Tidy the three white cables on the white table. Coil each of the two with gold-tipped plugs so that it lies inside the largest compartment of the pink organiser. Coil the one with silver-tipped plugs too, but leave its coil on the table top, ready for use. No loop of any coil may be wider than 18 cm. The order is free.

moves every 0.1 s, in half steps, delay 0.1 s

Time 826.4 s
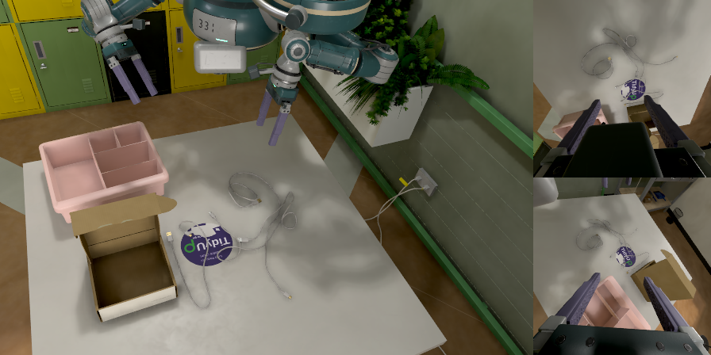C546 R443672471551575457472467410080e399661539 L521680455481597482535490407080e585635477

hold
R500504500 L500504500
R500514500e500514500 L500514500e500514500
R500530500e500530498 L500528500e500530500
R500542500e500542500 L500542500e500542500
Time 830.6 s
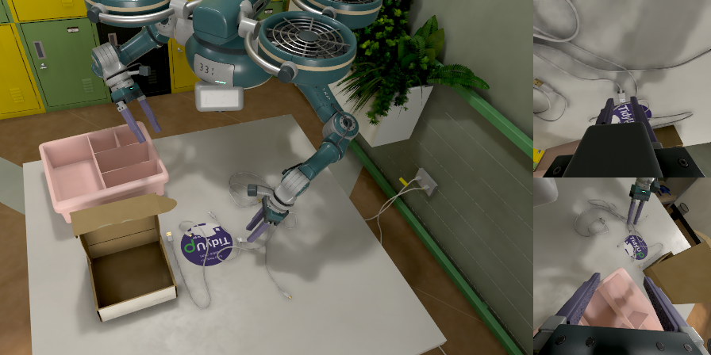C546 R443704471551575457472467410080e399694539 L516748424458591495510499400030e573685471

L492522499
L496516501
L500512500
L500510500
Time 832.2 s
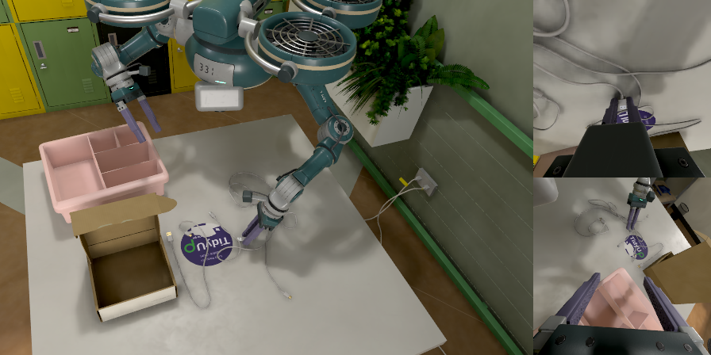C546 R443704471551575457472467410080e399694539 L513754424458591495510499401015e570687471

hold
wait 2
L502486500
L502468500
L504438497
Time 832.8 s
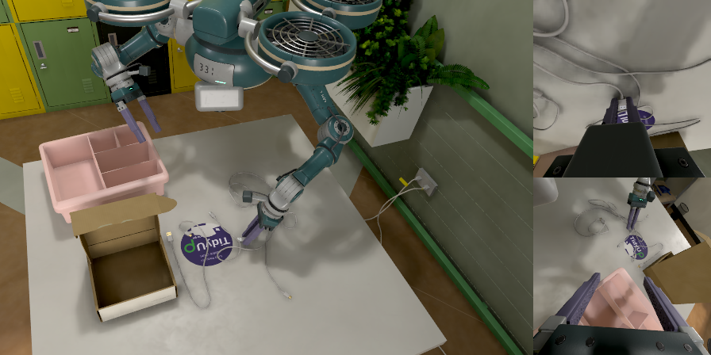C546 R443704471551575457472467410080e399694539 L513753423458591495510499401014e570687471

L508418497500496502500
L519420490500486502500
L532436484502472500500
L547458477500452500500
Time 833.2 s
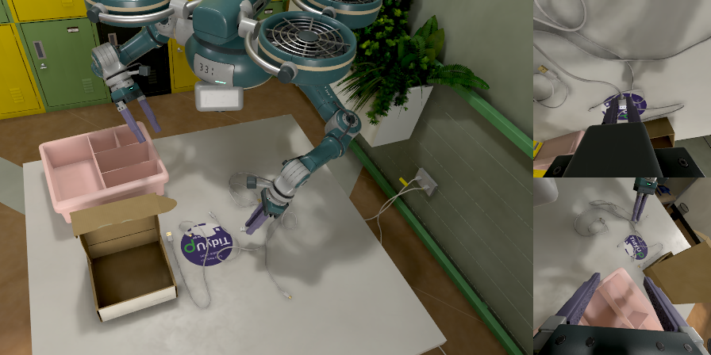C546 R443704471551575457472467410080e399694539 L515739423458590493513498401014e575681471

L560478471500438502500
L567488467498430502500
L569488467498428500500
L569488467498428500500
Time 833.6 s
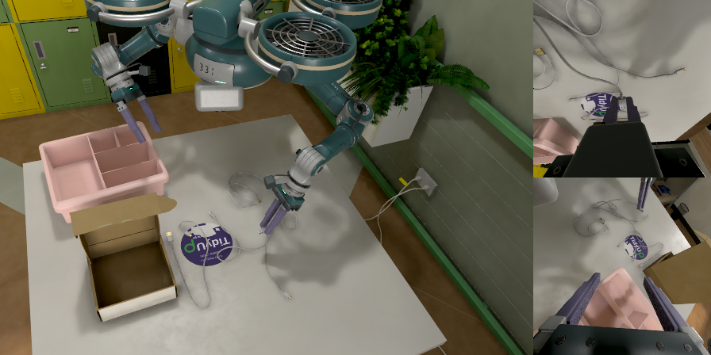C546 R443704471551575457472467410080e399694539 L526731417463590478548499412014e582675475

L569490467498428502500
L568498469498430502500
L568508469498430502500
L568516469498428502500
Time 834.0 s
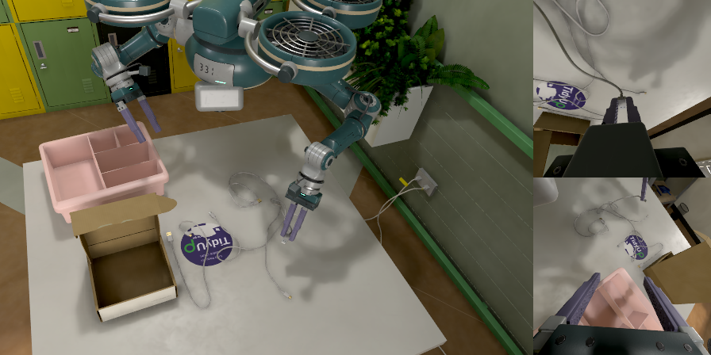C546 R443704471551575457472467410080e399694539 L542729410480590460589499454014e586671479

L566520472498430502500
L566522472496430503500
L566524472496430503500
L564524474496432503500
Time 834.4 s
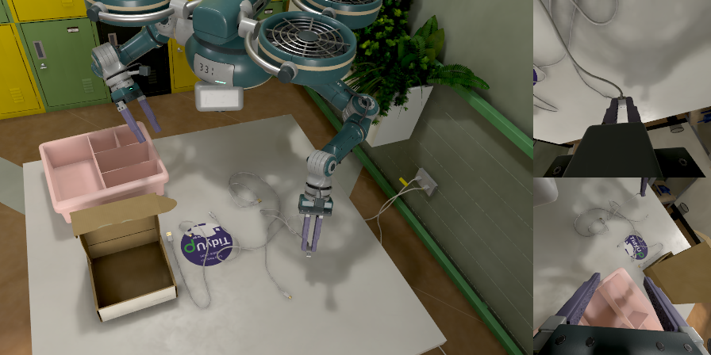C546 R443704471551575457472467410080e399694539 L557733403501589454600501505014e585674478

L562528472496436503500
L556544471498450502500
L547558469498468502500
L534564475498486500500
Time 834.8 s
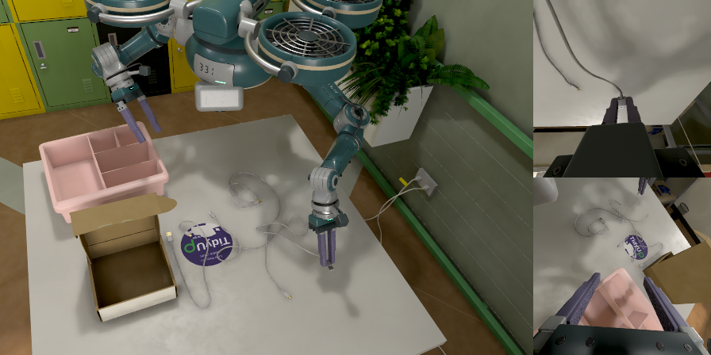C546 R443704471551575457472467410080e399694539 L570740397519588457588504548014e579679474

L521558482
L510542490500500498500
L501522496
L498508498
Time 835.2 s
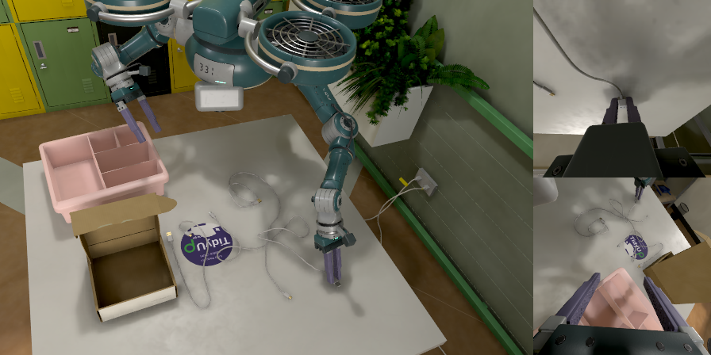C546 R443704471551575457472467410080e399694539 L575752393522588459584504554014e572685471

hold
L500500500
L500500500
L502498500
L510486500
L525472502
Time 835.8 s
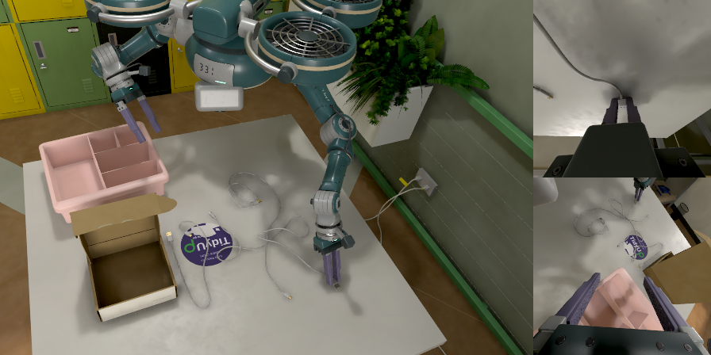C546 R443704471551575457472467410080e399694539 L575753393522588458584504553014e572685471

L550466507498492500500
L574466515496482499500
L591480522495474497500
L596494525495468497500
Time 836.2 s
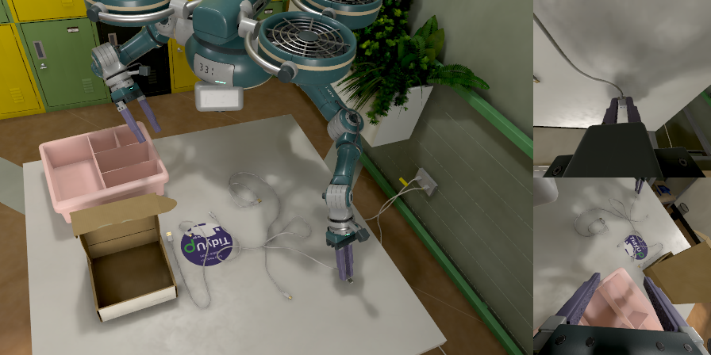C546 R443704471551575457472467410080e399694539 L585747395525587458581505558014e577681473

L588504522493470497500
L572512515495476497500
L548524507497486496500
L522532500
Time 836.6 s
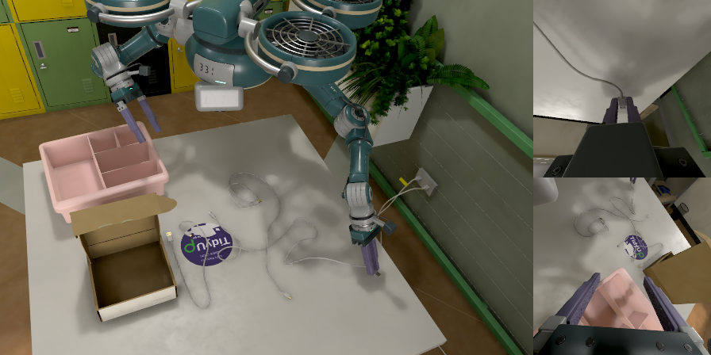C546 R443704471551575457472467410080e399694539 L604747399535585461567506574014e580680476

L510530498
L506520497
hold
hold
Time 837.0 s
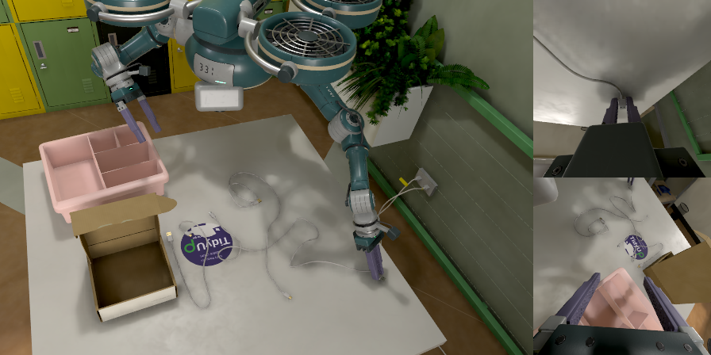C546 R443704471551575457472467410080e399694539 L607753399537585462566506575014e577683474

L500500500
hold
L500502500500498500515
hold
L500502500500500500500
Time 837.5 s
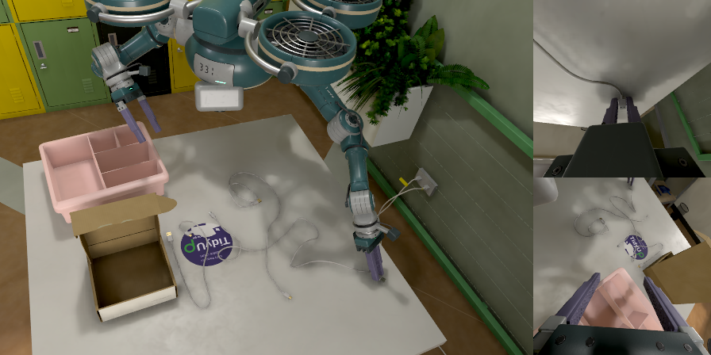C546 R443704471551575457472467410080e399694539 L607753399537585462566505575014e576683474

hold
hold
hold
L502500502
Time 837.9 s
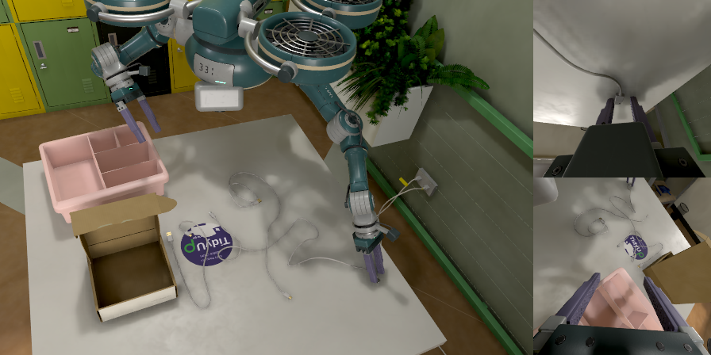C546 R443704471551575457472467410080e399694539 L607753399537585462566506575029e576684474

L499488504
L495470507
L487446508
L473430509
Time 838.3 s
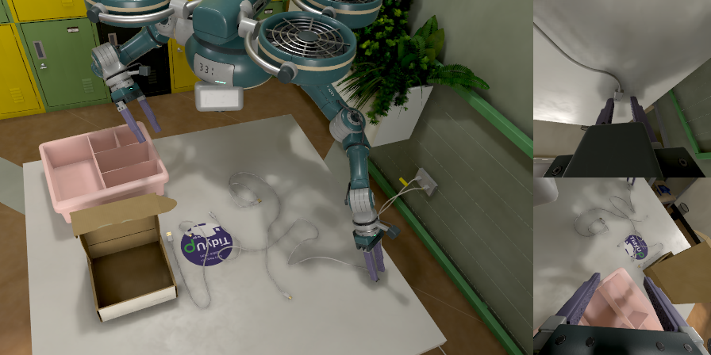C546 R443704471551575457472467410080e399694539 L607750400537585462566505575029e579682475

L449442501498500500500
L425464492
L407484481498500500500
L398494476498500500500
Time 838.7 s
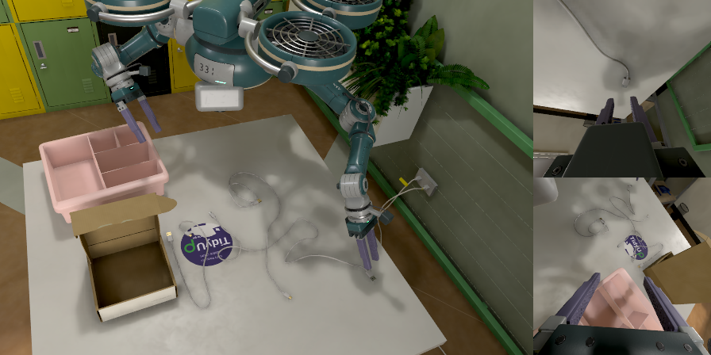C546 R443704471551575457472467410080e399694539 L597739400537584461566506575029e583677477

L394498475498500500500
L394500475498500500497
L394500475496502499500
L393500473
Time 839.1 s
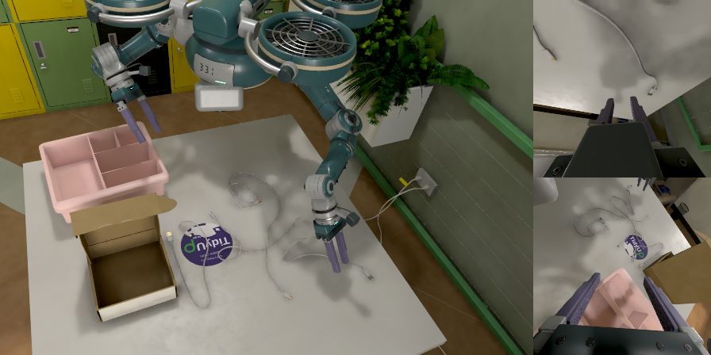C546 R443704471551575457472467410080e399694539 L575738395537584460566507575029e573682470

L394500475e426506463
L396504477498500500500e424494463
L405518479e425488471
L418532485498500500500e425490477
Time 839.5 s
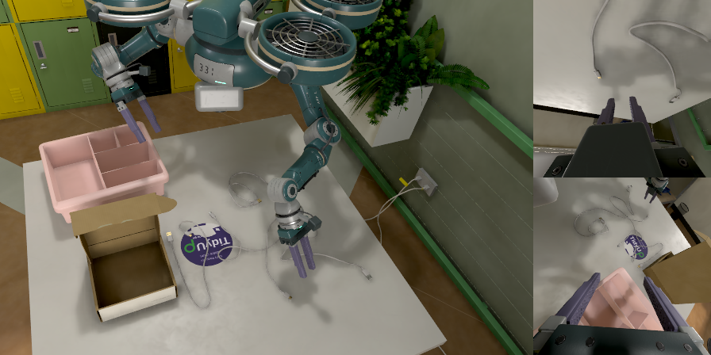C546 R443704471551575457472467410080e399694538 L552738389538583458566508575026e558684462

L444532492498500500500e443498488
L467528496e465502496
L487518498e484502499
hold
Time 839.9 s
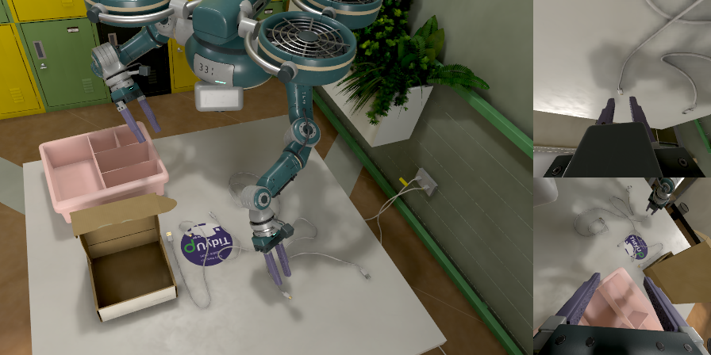C546 R443704471551575457472467410080e399694538 L539744387538582457566509575026e545683459

hold
hold
hold
hold
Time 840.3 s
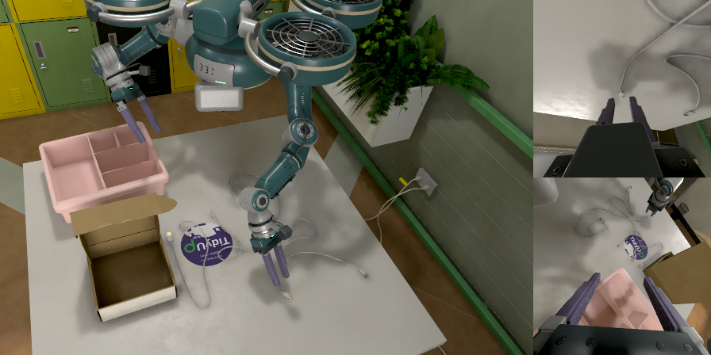C546 R443704471551575457472467410080e399694538 L539745387537582457566509574026e544683459

hold
hold
hold
hold
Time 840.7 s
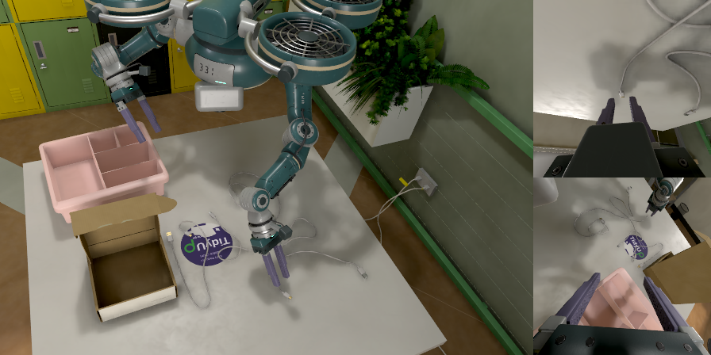C546 R443704471551575457472467410080e399694538 L539745387537582457566509574026e544683459

hold
hold
hold
hold
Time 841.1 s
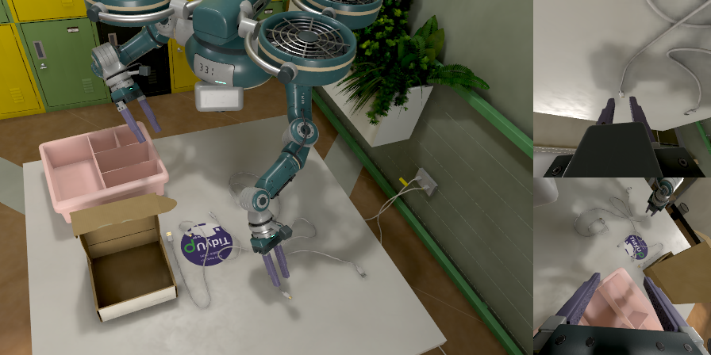C546 R443704471551575457472467410080e399694538 L539745387537582457566509574026e544683459

hold
hold
hold
hold
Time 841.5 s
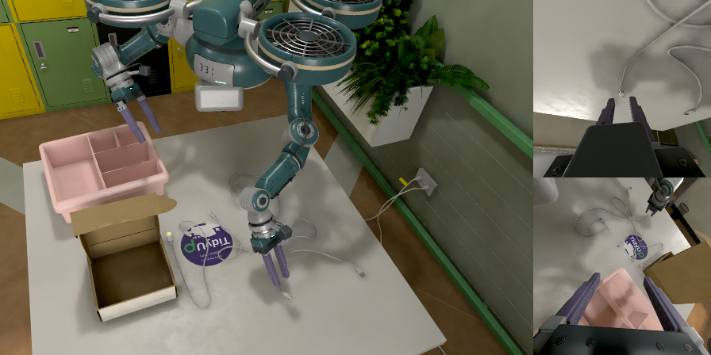C546 R443704471551575457472467410080e399694538 L539745387537582457566509574026e544683459

hold
hold
hold
L505510493495500497497
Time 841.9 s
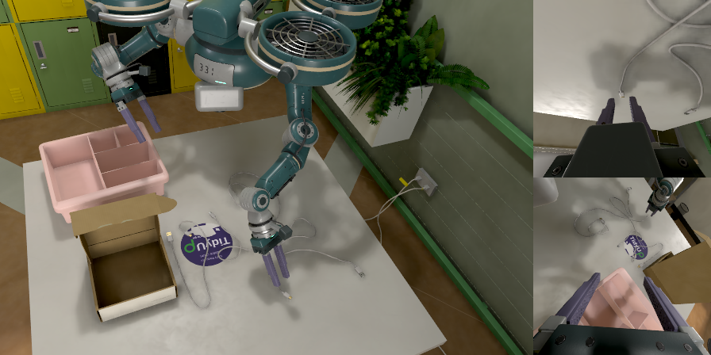C546 R443704471551575457472467410080e399694538 L539745387537582457566509574026e544683459

L512522486493500495500
L515532483493500497500
L515532481496502499500e464502501
L513526483498502498500e457498500
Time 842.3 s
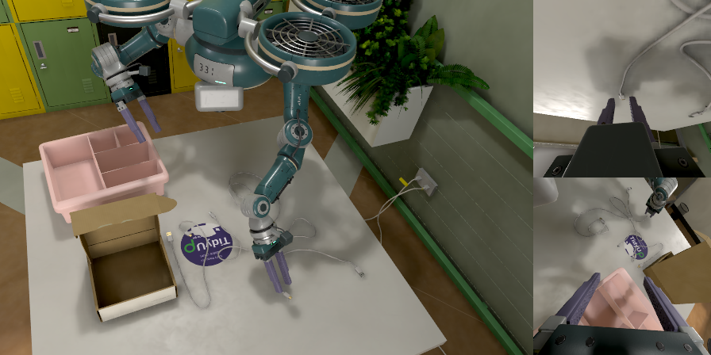C546 R443704471551575457472467410080e399694538 L541749385539580454566510574026e541684460

L510514488498500498500e462498501
Le478500502
L502502498
hold
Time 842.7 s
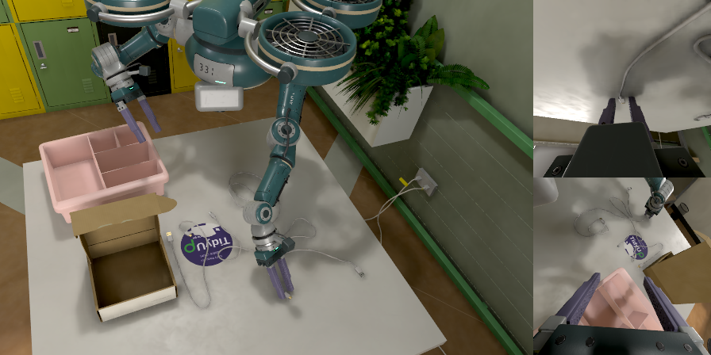C546 R443704471551575457472467410080e399694538 L543753382540579453567511574023e533684460

L500500500500500500476
hold
hold
hold
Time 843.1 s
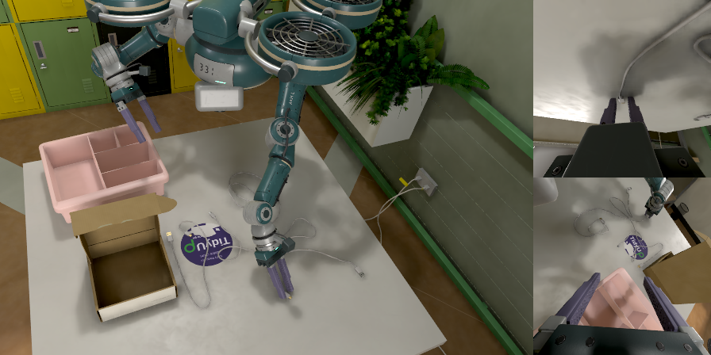C546 R443704471551575457472467410080e399694539 L543753382540579453567510574016e532684460

hold
hold
hold
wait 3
R500494500 L500496500e504496499
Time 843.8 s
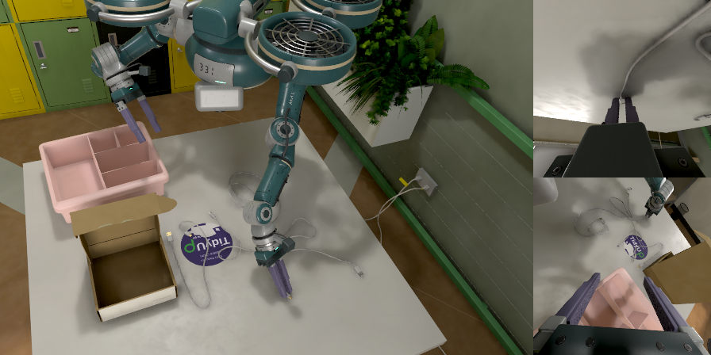C546 R443704471551575457472467410080e399694539 L543753382540579453567510574010e533684460

R500480500e500480500 L500482500e504482499
R500464500e500464500 L500464500e508466499
R500454500e500456498 L500452500e518456497
R500452500e499456496 L500450500e520456496
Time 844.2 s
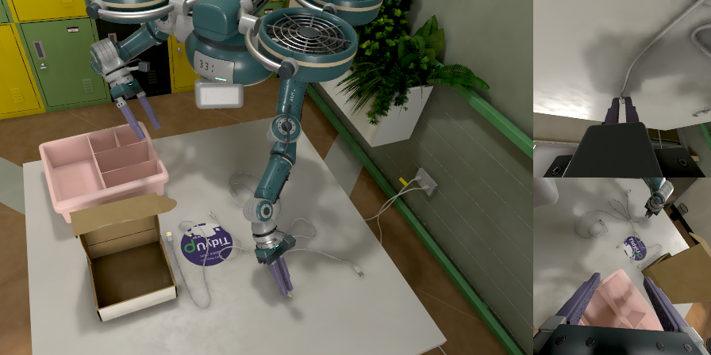C546 R443701471551575457472467410080e399690538 L543750382540579453567511574010e534680460

R500456500e500458498 L500456500e510460498
R500464500e500462502 L500464500e498462500
R500476500e503468508 L500476500e478468504
Re503484506 Le477482506
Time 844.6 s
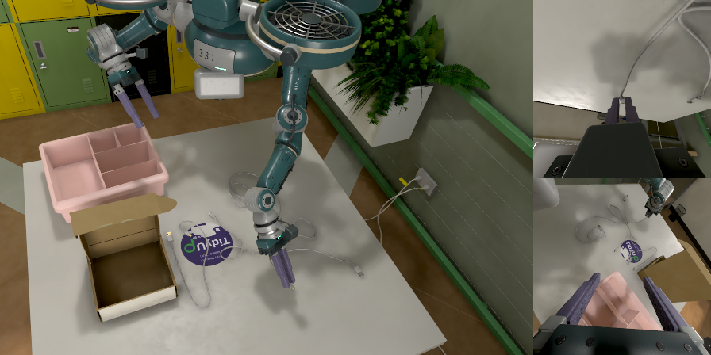C546 R443690471551575457472467410080e399681538 L543739382540579453567511574010e536671459

hold
hold
hold
hold
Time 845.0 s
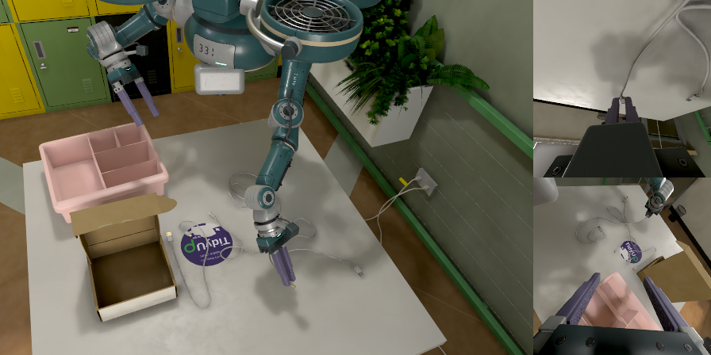C546 R443689471551575457472467410080e399679539 L543738382540579453567511574010e533669460

R508504499504504497496 L500490502500500502500
R514510497509510496489 L501474506500498502500
R519516494513514495500 L506450513503496504500
R521520494515516493480 L508430519503496508500
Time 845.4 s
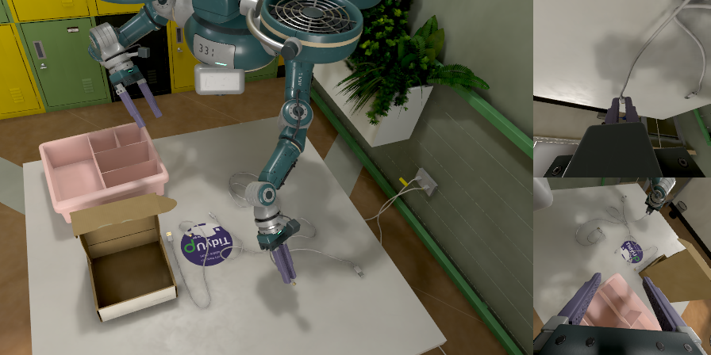C546 R445691471550576458468471410072e400679538 L543734383539579453566511574010e539669459

R531526494519522490500 L513418524504494509500
R539532493524528489484 L522416531506492511500
R543536490528532489500 L538430540506492511500
R543536490528532489484 L556452549504492511500
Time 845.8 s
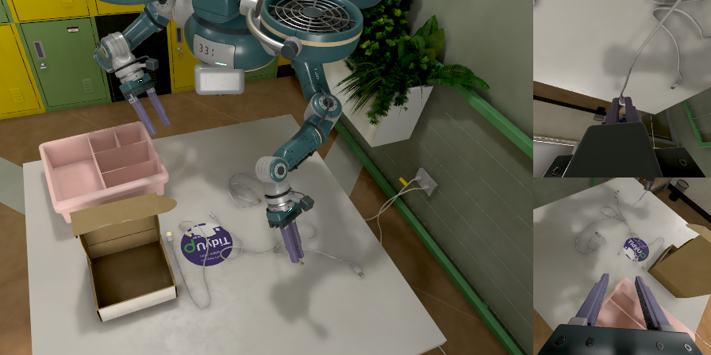C546 R452697469548579462451488414044e403682534 L546717389535583457562514577010e555662459

R543538492528534489500 L572476558502492512500
R545538492528534489483 L581490564502492512500
R545536492528534489500 L588496567504492511500
R545536492526534489486 L590496567504492511500
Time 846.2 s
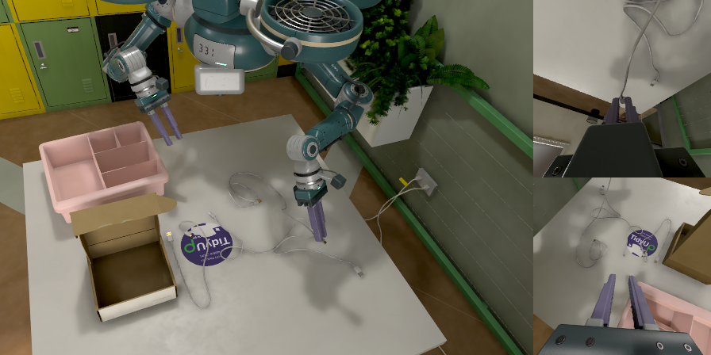C546 R462705467546582468431511428019e410686528 L561712401530586459557518580010e575657468

R543536492527534491500 L587498565502492512500
R543536492527534491496e548520483 L585498566502490512500
R544536494525536493500 L584504568504490509500
R544536498525536493495 L583510572505490505500
